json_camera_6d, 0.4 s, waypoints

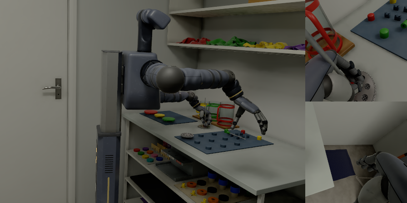R 381 110 1278, -6 98 18, 95 11 -28, 96, tips 15 -12 123, 21 106 124, 4 106 125, -13 107 122, -28 104 102. L 361 159 2185, -3 99 -16, -100 -4 -8, 0, tips 17 -45 122, 23 -53 125, 6 -58 122, -10 -43 56, -22 -42 51. Base. Camera 565, 5 -98 -19
{"right": {"position": [0.381, 0.110, 1.278], "rotation": [0.294, -0.160, 0.942, 0.954, 0.108, -0.279], "gripper": 0.096, "thumb": [0.015, -0.012, 0.123], "index": [0.021, 0.106, 0.124], "middle": [0.004, 0.106, 0.125], "ring": [-0.013, 0.107, 0.122], "little": [-0.028, 0.104, 0.102]}, "left": {"position": [0.361, 0.159, 2.185], "rotation": [0.086, -0.157, -0.984, -0.996, -0.042, -0.080], "gripper": 0.000, "thumb": [0.017, -0.045, 0.122], "index": [0.023, -0.053, 0.125], "middle": [0.006, -0.058, 0.122], "ring": [-0.010, -0.043, 0.056], "little": [-0.022, -0.042, 0.051]}, "base": [0.000, 0.000, 0.000]}

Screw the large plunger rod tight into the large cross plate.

{"right": {"position": [0.382, 0.110, 1.278], "rotation": [0.294, -0.159, 0.942, 0.954, 0.108, -0.279], "gripper": 0.096, "thumb": [0.015, -0.012, 0.123], "index": [0.021, 0.106, 0.124], "middle": [0.004, 0.106, 0.125], "ring": [-0.013, 0.107, 0.122], "little": [-0.028, 0.104, 0.102]}, "left": {"position": [0.362, 0.160, 2.184], "rotation": [-0.261, -0.184, -0.948, -0.954, -0.103, 0.282], "gripper": 0.000, "thumb": [0.015, -0.039, 0.124], "index": [0.023, -0.055, 0.125], "middle": [0.006, -0.060, 0.125], "ring": [-0.010, -0.042, 0.061], "little": [-0.021, -0.040, 0.055]}, "base": [0.000, 0.000, 0.000]}
